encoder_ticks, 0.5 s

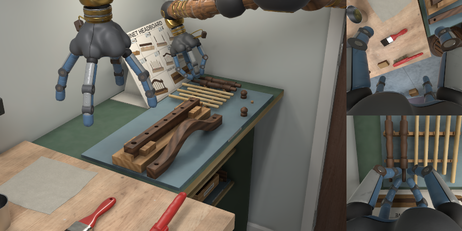R joints -3 73 95 54 88 97 103, 674 -515 71, -40 15 -91, 85 44 -30, 27, tips 0 -23 179, 23 0 179, 0 23 179, -24 0 179. L joints 54 102 -95 88 -78 85 -57, 746 382 350, 0 0 -100, 0 -100 0, 195, tips 0 110 179, 110 0 179, 0 -110 179, -110 0 179. Torso joints 455. Base. Camera 399 1294 777, 18 -88 -44, -98 -20 -1
2018,2880,3132,2659,3045,3152,3218,27,0,-23,179,23,0,179,0,23,179,-24,0,179,2663,3206,967,3050,1160,3019,1400,195,0,110,179,110,0,179,0,-110,179,-110,0,179,455,0,0,2048

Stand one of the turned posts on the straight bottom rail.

2029,2860,3140,2629,3055,3126,3237,28,0,-23,179,23,0,179,0,24,179,-24,0,179,2663,3206,967,3050,1160,3019,1400,195,0,110,179,110,0,179,0,-110,179,-110,0,179,455,0,0,2048
